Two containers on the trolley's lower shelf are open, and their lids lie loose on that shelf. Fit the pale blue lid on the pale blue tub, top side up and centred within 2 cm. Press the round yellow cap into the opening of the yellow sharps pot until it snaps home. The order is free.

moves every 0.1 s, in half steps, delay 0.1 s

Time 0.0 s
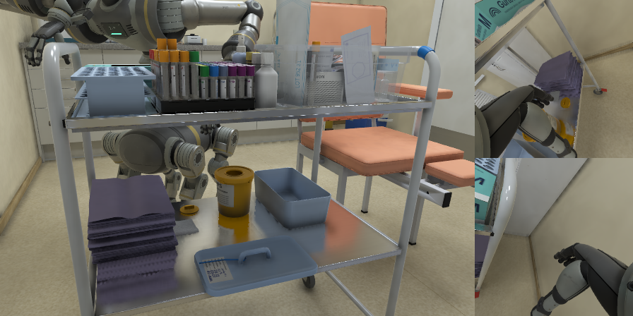C518 R370512503500600500457500410081t513490603i518589604m503590605r489590602l476588586e301461540 L481565529500600500543500590081t513510603i518411604m503411605r489410602l476412586e514470604

hold
R500508500e496524495 L502506501e500498493
R500524500501500498500e494562485 L502518501501500498500e501498483
R498534499e494584478 L502530501e499502474
R500528497e497572480 L498528499e498504476
R502508501499500502500e503542487 L498514499499500502500e499502484
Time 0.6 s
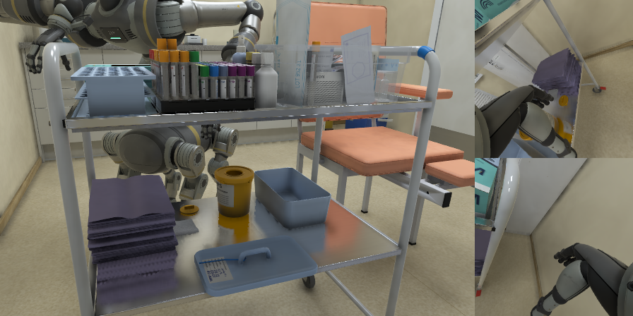C518 R369518503501600501457501410081t513490603i518589604m503590605r489590602l476588586e300476536 L481570529501600501543499590081t513510603i518411604m503411605r489410602l476412586e514471599

R500496503e502516494 L498502499e502500494
hold
hold
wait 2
Lm500503500
Li498500500m500520498r500513501l500504502
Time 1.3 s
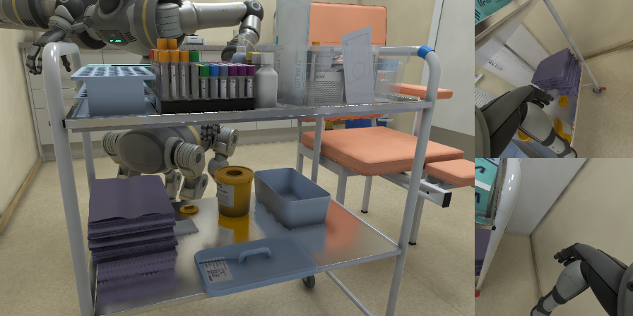C518 R370518503500600501457501410081t513490603i518589604m503590605r489590602l476588586e301478535 L481570529500600500543500590081t513510603i518411604m503411605r489410602l476412586e514471599

Li496500500m501543483r500537494l502524506
Li496500500m502546463r502552471l505548493
Lm501528464r502539456l506549469
Lm501509479l504527460
Lm500502493r501503485l500505474
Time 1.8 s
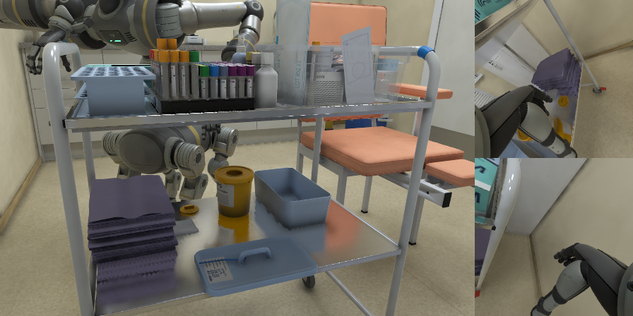C518 R370518503500600501457501410081t513490603i518589604m503590605r489590602l476588586e301478535 L481570529500600500543500590061t513510603i513412604m505462569r491466567l482467569e514471599

Lm500501495
Lt500499500i499501500r500500496l500499497
L496510492502492504500t500496501i499505501l501500498
L491520478503482510500t500493501i500507501
L489530469503476512500t500491501i500508500
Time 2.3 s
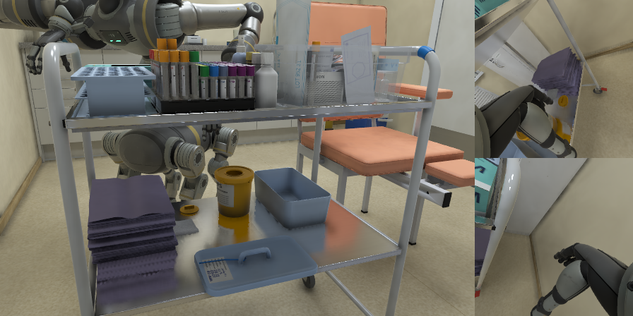C518 R369518503500600501457501410081t513490603i518589604m503590605r489590602l476588586e301478535 L480571527498600501540500592055t513508604i513418606m505464562r492467556l482467551e514472599

L485534463505472514500t500489500i500506499
L482536461505468514500t500489500i500504498
L480536460503468515500t500489500i500505499
L480538460503468515500t500489500i500507500
L480538460503470515500t500490500i500510500
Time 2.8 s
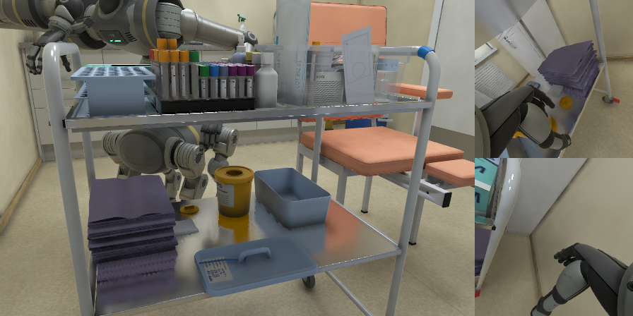C518 R369518503500600501457501410081t513490603i518589604m503590605r489590602l476588586e300478535 L475581517484599502513500599033t513491605i513429605m505464562r492467556l482467550e509498604

L482538461501468516500t500490500i500511500
L482538461499468514500t500492500i500510500
L482538461498468516500t500494499i500508499r500499499l500500499
L484538462498468516500t500502500i500501500l500500499
L485540463497468513500t499500500i500501500l500501500
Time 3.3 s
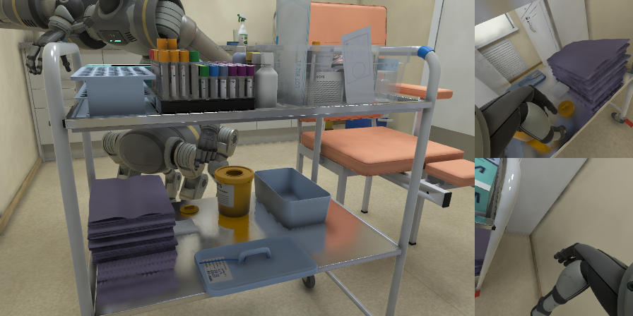C518 R369518503500600501457501410081t513490603i518589604m503590605r489590602l476588586e301478535 L470591506470595495483500599013t513479604i513443605m505464562r492466555l482467550e497523605

L486540462496468512500t500493499i501507499l501500500e444564490
L490540460495468514500t502478493i503522492m500500498r500500498l500500498e460550480
L493540460493468512500t500500501i499499500m500500501r500500501l500500501e463546476
L497540458493468512500t499507502m500500501l500500501e461546475
L500542457493468512500e462544471
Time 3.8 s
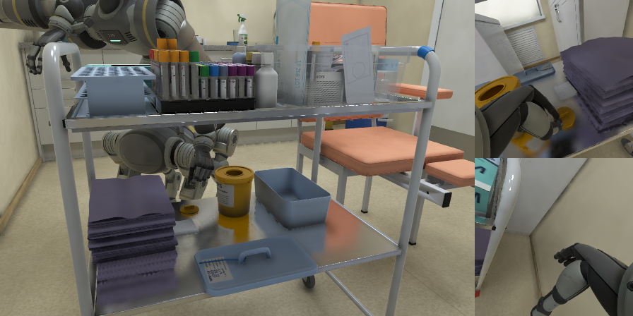C518 R369518504500600501457501410081t513490603i518589604m503590605r489590602l476588586e300478535 L467603494461590479452500588006t513474604i513448604m505464562r492466555l482467550e481542599

L502536461493472510500e469536471
L503526467494478508500t500501500e475528476
L503516480496486505500e485516483
Le495506494
hold
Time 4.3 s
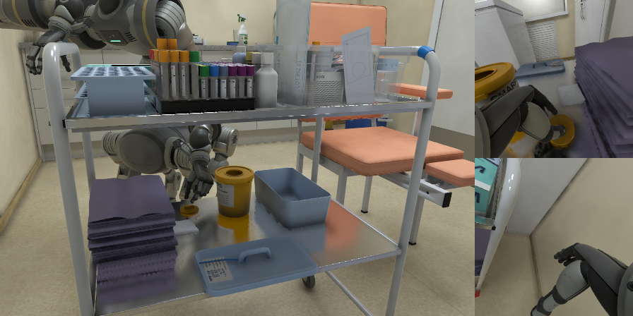C518 R370518503500600501457501410081t513490603i518589604m503590605r489590602l476588586e301478535 L468609487460586468438500578012t512478604i512444605m505464562r492466556l482467550e476548594

hold
L498514499t500499500
L498528499t500495500i500504500
L500530497
L500522497t500495500i500504500
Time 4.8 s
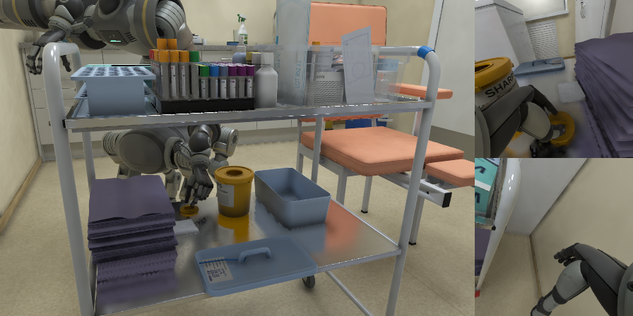C518 R369518503500600501457501410081t513490603i518589604m503590605r489590602l476588586e300478535 L467613486461586468438501578008t512475605i513445605m505464562r492466556l482467550e475549593

L500512500t500495500i500504500
Lt500496500i500504500
Lt500495500i501505500
Lt500495500i501505500
Lt499495500i500501500
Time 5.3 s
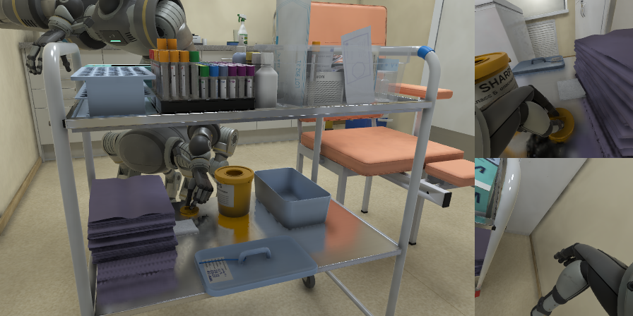C518 R369518504500600501457501410081t513490603i518589604m503590605r489590602l476588586e300478535 L467615486461586468438501578000t513469605i513451606m505464562r492466556l482467550e474550592

Li500502499
Lt500496498i501506498m500500499r500500499l500500499
Lt500492496i502511496m500500497r500500497l500500498
Lt500489495i502513495
L498498499t500493497i501507497m500500497r500500498l501500498
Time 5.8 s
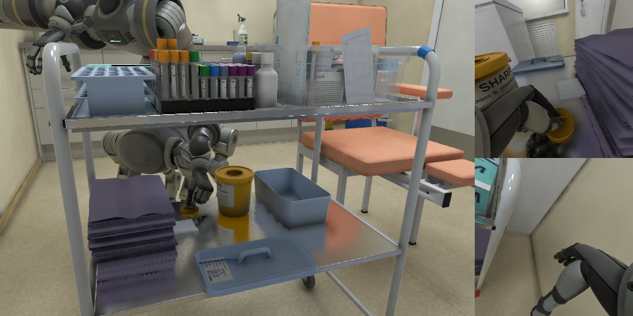C518 R369518503500600501457501410081t513490603i518589604m503590605r489590602l476588586e300478535 L468615486461586468438501578000t514465604i514454605m505464560r492466554l482467549e474550592

L497480498t500497499i501504499m500500497r500500498l501500498
L494458498501498498500r500500498
L490430497502496497500m500500498r500500498l500500498e516486512
L487410497504494495500i500504499r500499498l500499499e541474506
L492398497502492494500t500495498l500499499e557468498
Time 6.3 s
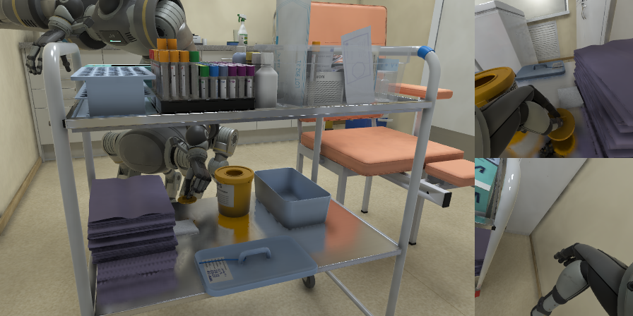C518 R369518503500600501457501410081t513490603i518589604m503590605r489590602l476588586e300478535 L466604486463587468436501577000t514466604i514454605m505463557r492466551l482467546e475549594

L503396500502492494500t500494498i500506498m500499499l500499499e550470498
L528406503501494496500t500493497i501507497m500499498r500499498l500499499e545468504
L554422508500494497500t500494498i501506498l500499499e550456510
L580450511499498502500t500496499i501503499e556442515
L597474511498502503500m500501500r500500501e559430518
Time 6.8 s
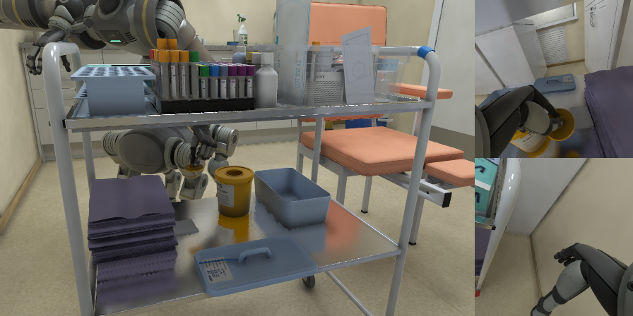C518 R369518503500600501457501410081t513490603i518589604m503590605r489590602l476588586e300478535 L473580487468589467431502573000t514466604i514454605m505462555r492464549l482465544e489539595

L606498510496504505500m500501501l500501501e562424512
L602512505498506506500
L587514498498506506500
L564512491499506504500
L536508492499504502500
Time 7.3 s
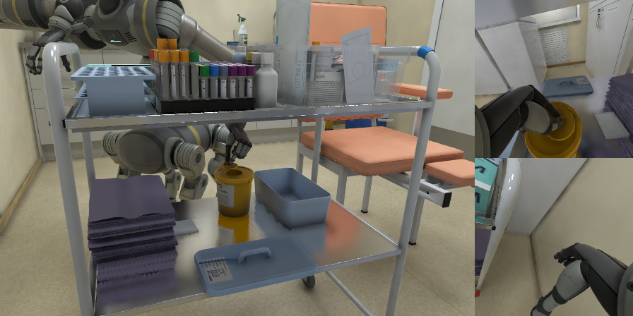C518 R370518503500600501457501410081t513490603i518589604m503590605r489590602l476588586e300478535 L498580488462586467435501576000t514466604i514454605m505463556r492465550l482466545e505520596

L512504497
hold
hold
hold
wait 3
L497502500
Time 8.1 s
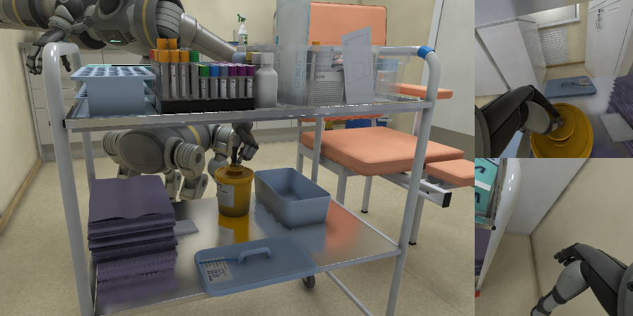C518 R370518503500600501457501410081t513490603i518589604m503590605r489590602l476588586e301478535 L501581487461586467436501577000t514466604i514454605m505463556r492465550l482466545e508517594

hold
L500500500
hold
L500502500
L500506503503500500500t501495499i500504499
L500510503
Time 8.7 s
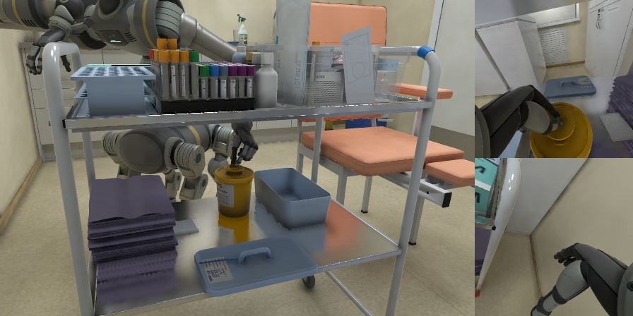C518 R369518503500600501457501410081t513490603i518589604m503590605r489590602l476588586e300478535 L501581487461586467436500577000t514466604i514454605m505463556r492465550l482466545e508517594

L500512500501500498500
L500514500i501506498
L502514501
L500514500
L500518500t500494498
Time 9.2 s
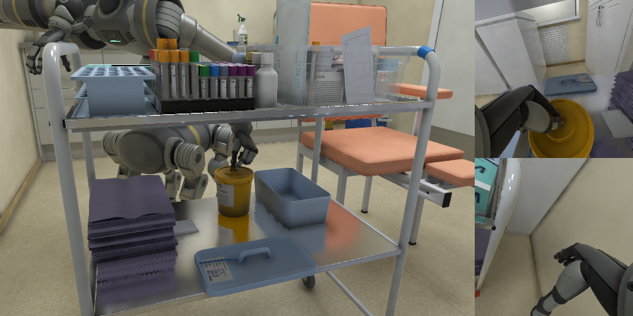C518 R369518504500600500457501410081t513490603i518589604m503590605r489590602l476588586e300478535 L501584488462587468436500577000t515466605i514454605m505463556r492465550l482466545e507519593

L500524500t500493498i501507498
L500530500t498492497i501508497m500499499r500500499l500499499
L499532502t498490496i501509496m500499498r500500498
L499528502t498489495i501510496l500499498
L499522502t498487495m500500498r499499498
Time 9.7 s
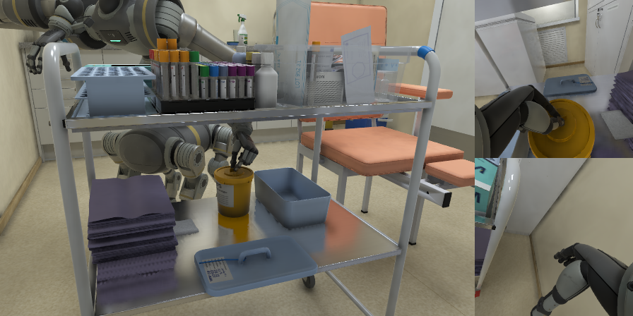C518 R369517504500600500457500410081t513490603i518589604m503590605r489590602l476588586e300478535 L501585487462586467436502577000t516466604i514455605m505462554r492465548l482465544e507520593

L499512502
L499502502i502510496
L499494502t499488496
L499490502
Lt500490496i501510496
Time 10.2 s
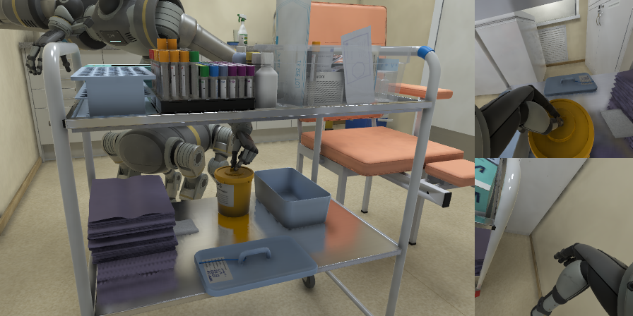C518 R369518503500600501457501410081t513490603i518589604m503590605r489590602l476588586e300478535 L501584488462587468436500577000t514466604i514455605m505462553r491464547l481465543e507519593

Lt500494498i501506498
Lt500495498i501505498m500500501r500501501l501501501
Lm500500502r500501502
Ll501501502
Lm500500502
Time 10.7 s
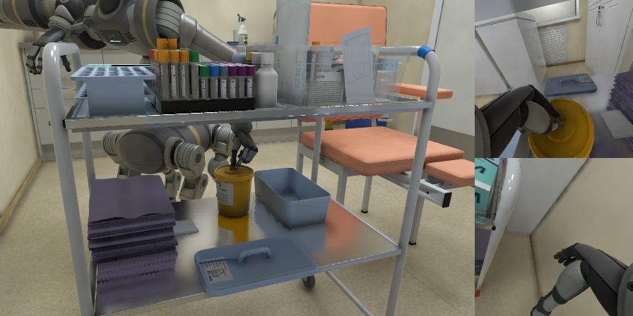C518 R370518503500600501457501410081t513490603i518589604m503590605r489590602l476588586e300478535 L501583488462587468436500577000t514466604i514455605m505462554r491465548l482466544e507519594

L503498500
hold
hold
hold
Lt501494499r500500501
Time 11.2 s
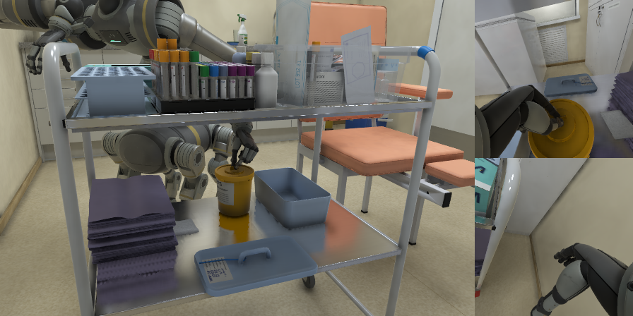C518 R370518503500600501457501410081t513490603i518589604m503590605r489590602l476588586e300478535 L501583488462587468436500577000t514466604i514455605m505462556r491465549l482466545e507518593

hold
hold
hold
hold
hold
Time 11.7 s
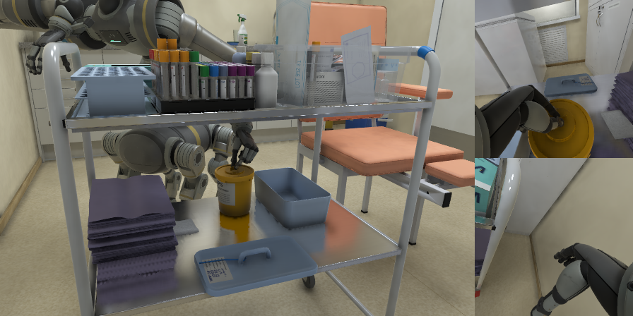C518 R369518503500600501457501410081t513490603i518589604m503590605r489590602l476588586e300478535 L501583488462587468436500577000t515466605i514454605m505462556r491465550l482466545e507518593

hold
L500504500t501496499i500504499
L500510500t500499500i500501500
Lt500501500i501500500
Li500499500
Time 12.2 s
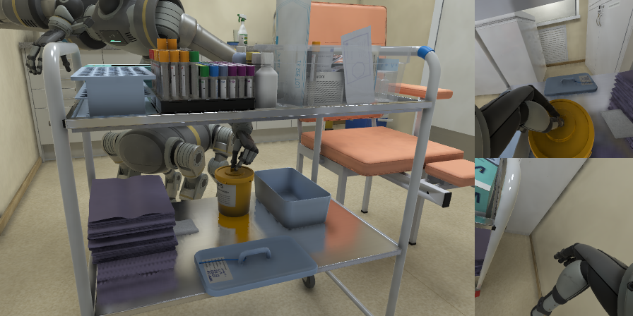C518 R369518503500600501457501410081t513490603i518589604m503590605r489590602l476588586e300478535 L501584488462587468436500577000t515467605i514454605m505462556r491465550l482466545e507519593

L500498500t500501500
L502494497t500501500i500499500
L513480483491502498500t500503500i500497500
L527468465482502494500t499508500i499493500m500500502r500500502l500500501
L539472442474500491500t499510499i499490500m500501503r500502503
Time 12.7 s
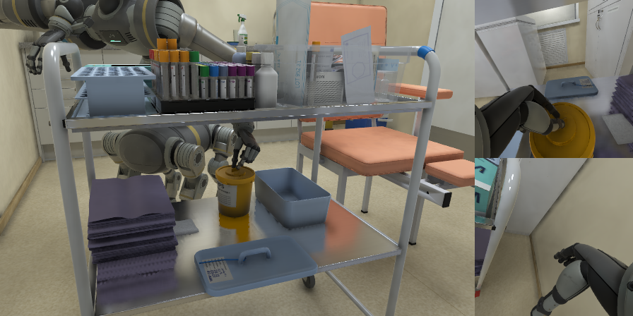C518 R369518503500600501457501410081t513490603i518589604m503590605r489590602l476588586e300478535 L503581485463586465437504577000t515470605i514451605m505462556r491465550l482466545e508518593

L545486424471500488500t499511499i499488500m500501504r500501504l500500501
L545502411471498485500t499508499i499492500m500501503r500501503l500500501
L538512411473496482500t499504500i499497500m500500503l500500501
L525518424482496481500r500500501l500500501
L515520441489496484500r500500501l500500501
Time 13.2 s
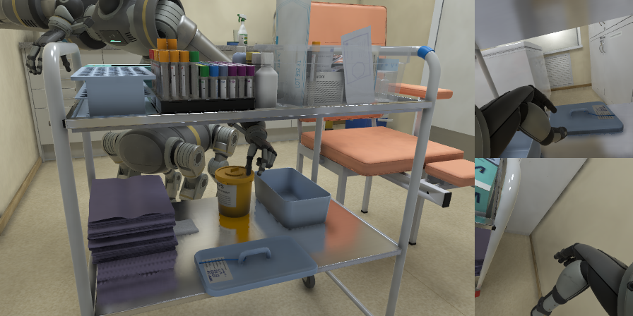C518 R370518503500600501457501410081t513490603i518589604m503590605r489590602l476588586e300478535 L515581462476579443438533572018t513482605i512439605m505464561r491466555l482466547e503534578

L507512468494496491500m500500501l500500501
Ll500500501
L500500500
hold
Ll501501501
Lt500503501i501496501m500500504r500500501
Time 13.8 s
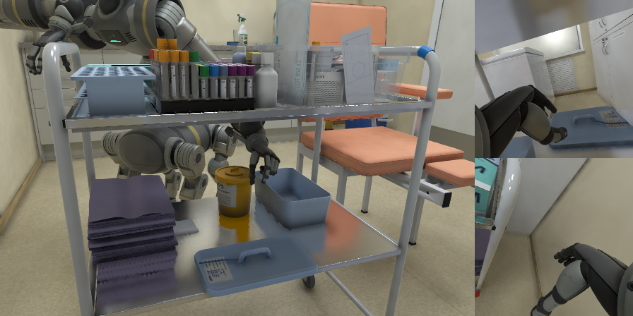C518 R369518503500600501457501410081t513490603i518589604m503590605r489590602l476588586e300478535 L516582457480578441439537570018t513482605i512439605m505464562r491466555l481466549e500539575

Lt500512501i502487501m499498516r500502510l501502504
Lt500521500i501479500m498481535r499489534l501500522
Lt500523498i504478498m498454537r497465544l498480539
Lt500517497i504485497m499455523r498443532l493450533
Lt500509498m500467506r499459512l494450514
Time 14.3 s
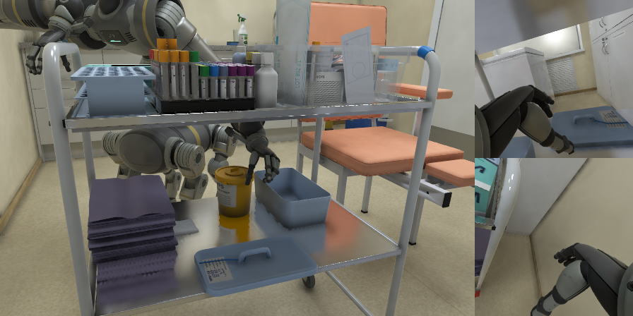C518 R369518503500600501457501410081t513490603i518589604m503590605r489590602l476588586e300478535 L516582457480578441439537570068t513505605i516415605m503434604r490446598l481459584e500539575

Lm500485500r500477500l496467496
Lr500491498l500489495
Lr500495499l500494497
L500504493500500497500t500494501i500507501m500503500r500501499l501502501
L503516467500498490500t500490501i500510501m500507500r500506500l500506503
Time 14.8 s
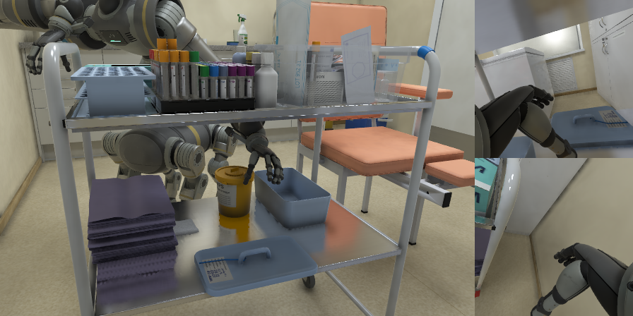C518 R369518503500600501457501410081t513490603i518589604m503590605r489590602l476588586e300478535 L516582457480578441439537570081t513510603i518411604m503411605r489410602l476413586e500539575

L502530438499494482500t500488501i500512501m500509500r500509500l500508504
L496542419505492474500t500489500i500510500m500510500r500510500l500508503
L490548412511492468500t500489500i500511500m500510500r500510500l500509502
L485546411517494471500t500489500i500511500m500511500r500511500l500508501e443534394
L483546417523494473500t500493500i500506500m500511500r500511500l500506500e453516394
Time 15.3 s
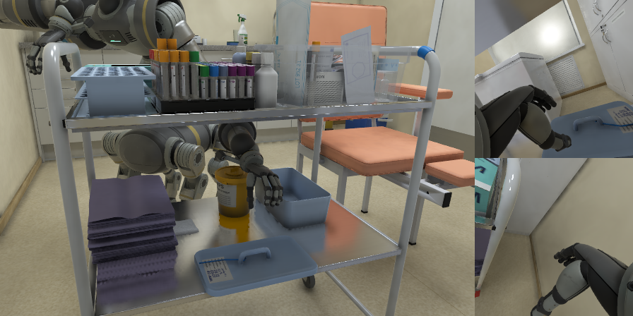C518 R370518503500600500457501410081t513490603i518589604m503590605r489590602l476588586e301478535 L516592439500583445444546569052t513493604i517430605m503426605r489425602l477427592e488550557

L484540422528494476500t500495500i500505500m500505500r500505500l500505500
L485534428530494480500t500497500m500505500r500505500l500504500
L489524439527496488500m500501500
L492514454520498493500t500493499i500504500m500502500r500503500
L497506478512500497500t500501500i500499500
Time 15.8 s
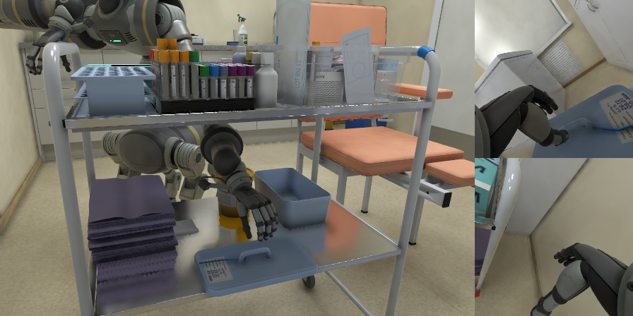C518 R369518503500600501457501410081t513490603i518589604m503590605r489590602l476588586e301478535 L513602420517593467448537577037t513485605i517436605m503435605r489435602l477434592e479550529

Lt500496500i500502500m500502500
L500500500t500502500i500499500
hold
L500506500500498500500t500499500i500501500m500502500r500502500l500503500
L503524500499494502500t500496500i500504500m500505500r500505500l500506500
L503540500499492502500m500505500r500505500
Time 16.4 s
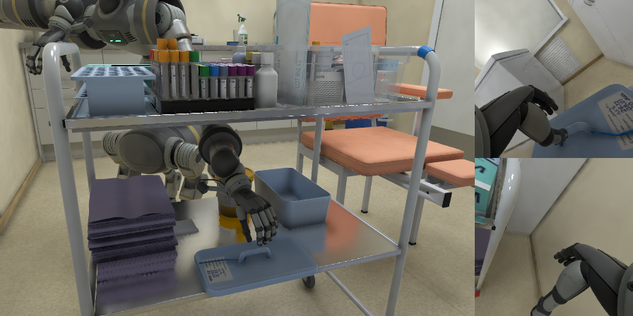C518 R369518503500600501457501410081t513490603i518589604m503590605r489590602l476588586e300478535 L513603419518594471448534578034t513484604i517437605m503437605r489436602l476435592e478548524

L501542498499494502500t500496500i500504500m500505500r500505500l500506500
L501532498499496502500t500497500i500504500m500505500r500505500l500505500
L501516498t500497500i500504500m500505500r500505500l501505500
Lt500496500i500504500m500505500r500505500l501505500
L500500500t500496500i500504500m500505500r500505500l500505500
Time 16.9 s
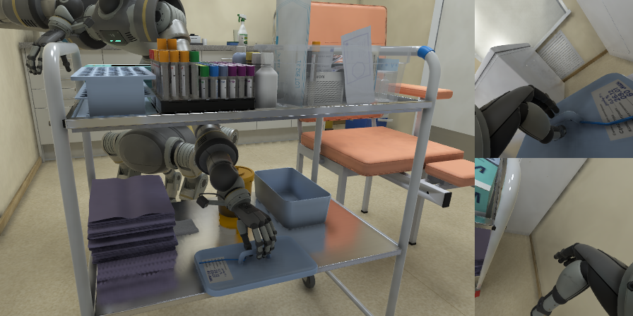C518 R370518503500600501457501410081t513490603i518589604m503590605r489590602l476588586e301478535 L514611418518594471444534575021t513478604i517444605m503445605r489444602l477444592e472548518

Lt500496500i500504500m500505500r500505500l500505500
Lt500496500i500505500m500505500r500505500l500505500
Lt500501500i500505500m500505500r501500500l500505500
Li500505500m500506500l500505500
Li500505500m500505500r500499499l500504500
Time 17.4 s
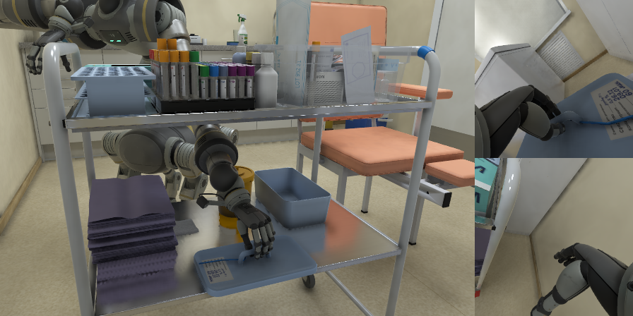C518 R369518503500600501457501410081t513490603i518589604m503590605r489590602l476588586e300478535 L514611418518594471444534575011t513475605i517451605m503453606r489449603l477452592e472548518

Li500505500
Lt500497500i500503500r500501500l500502500
Lt500492499i500502499m500502499r500501500l500504500
L500494500499498502500t501488497i500503498m500503498
L500476500t501488496m500504497r500502499
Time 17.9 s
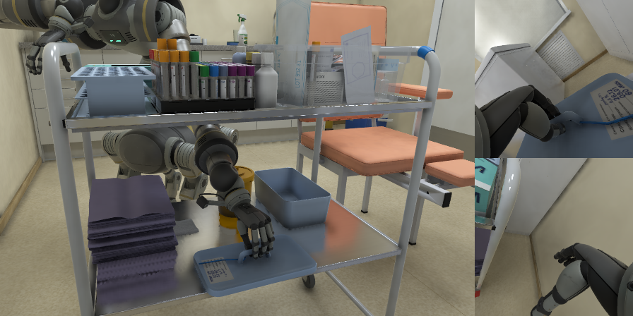C518 R369518503500600501457501410081t513490603i518589604m503590605r489590602l476588586e300478535 L514612418518594471444534575006t513475605i517457605m503457606r490449602l476457592e472548518

L503452500500496500500i500504498m501505497
L508422496501492498500t500492498i499506498m501506498r500501500l501501500
L514404495500484500500
L524406501500474500500m500503499l502501500
L536422510502466501500t500493498i500505498m500503499r500501500
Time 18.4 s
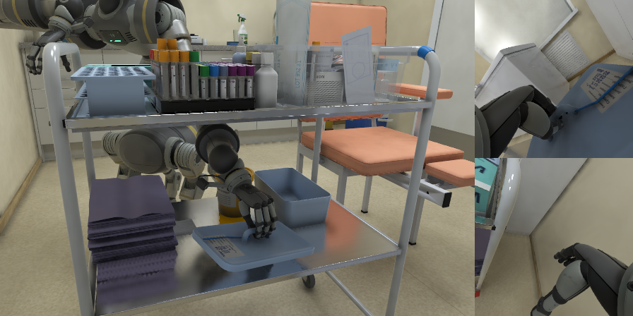C518 R369518503500600501457501410081t513490603i518589604m503590605r489590602l476588586e300478535 L515596418520594472439535571000t513469603i517459604m504460605r490450602l476460592e475549522

L541442522502462501500
L546458535501462498500
L548474549501462498500
L549484560500462500500
L550490576500462500500e508512529
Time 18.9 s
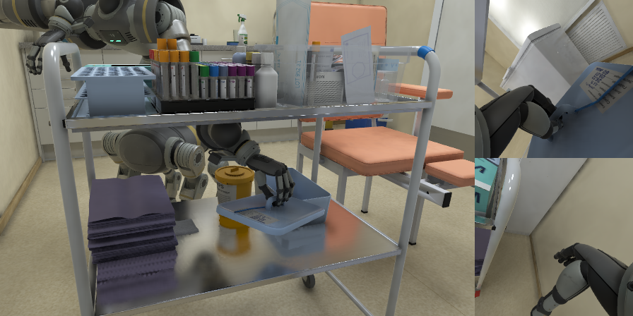C518 R370518503500600501457501410081t513490603i518589604m503590605r489590602l476588586e301478535 L527581426528594481418534547000t513469603i517459604m504460605r490451602l477460592e474549522

L550496586500464500500
L547502594500466500500
L541504594500466497500
L532506583500472497500
L521506564500480500500
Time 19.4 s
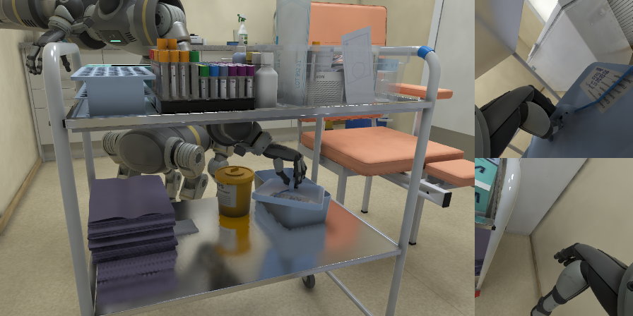C518 R369518503500600501457501410081t513490603i518589604m503590605r489590602l476588586e300478535 L539581449533594491408534517000t513469603i517459604m504460605r490451602l477460592e475553532

L512504534
L503500510
L500500500501498498500
hold
hold
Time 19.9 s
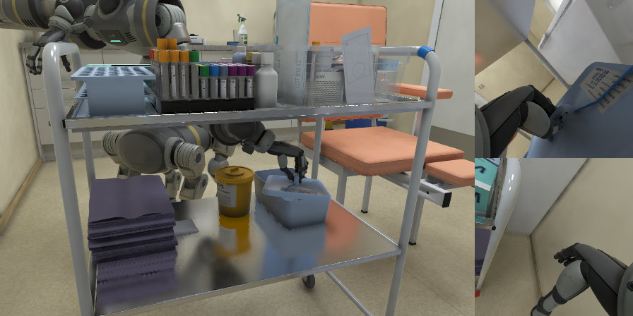C518 R370518503500600501457501410081t513490603i518589604m503590605r489590602l476588586e301478535 L542581458534594494407535509000t513469603i517459604m504460605r490451602l477460592e475555536

L505500519506492499500l501501499
L508500542510482500500
L511502558514476498500
L512502567515472497500
L508504569516470495500
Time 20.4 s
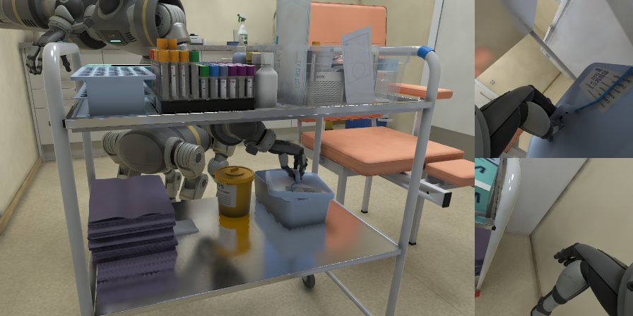C518 R369518503500600501457501410081t513490603i518589604m503590605r489590602l476588586e301478535 L544582466535593504406535500000t513469603i517459604m504461605r490451602l476461591e474555537

L503502568516468495500
L499504564516468495500
L494504558516470495500
L491504548514476495500
L490502536510482497500
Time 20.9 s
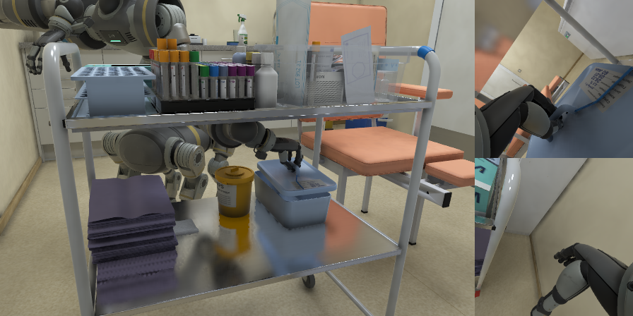C518 R369518503500600501457501410081t513490603i518589604m503590605r489590602l476588586e300478535 L544582484535589528411541480000t513469603i517459604m504461605r490451602l476461591e472557539

L494502518506488499500
hold
L500500500
hold
L500502500
